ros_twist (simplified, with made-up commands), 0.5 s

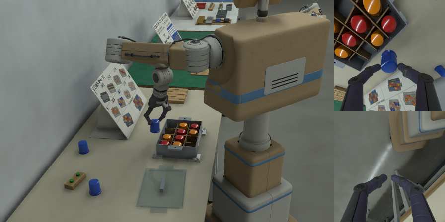R 250 -322 96, 0 1 -100, 21 98 1, 8, tips 0 -13 146, 0 12 146. L 324 294 128, 26 7 -96, -9 99 4, 38, tips 0 27 146, 0 -27 146. Base. Camera -983 955 933, 78 -43 -46, -50 -86 -4

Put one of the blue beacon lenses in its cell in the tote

right_twist: {linear: {x: 0.000, y: -0.003, z: -0.001}, angular: {x: 0.00, y: 0.00, z: 0.00}}
right_gripper: {position: 0.008}
right_thumb: {thumb_x: 0.000, thumb_y: 0.000, thumb_z: 0.000}
right_index: {index_x: 0.000, index_y: 0.000, index_z: 0.000}
left_twist: {linear: {x: -0.001, y: -0.129, z: 0.000}, angular: {x: 0.03, y: -0.02, z: 0.02}}
left_gripper: {position: 0.022}
left_thumb: {thumb_x: 0.000, thumb_y: 0.000, thumb_z: 0.000}
left_index: {index_x: 0.000, index_y: 0.000, index_z: 0.000}
cmd_vel: {linear: {x: 0.000, y: 0.000}, angular: {z: 0.000}}
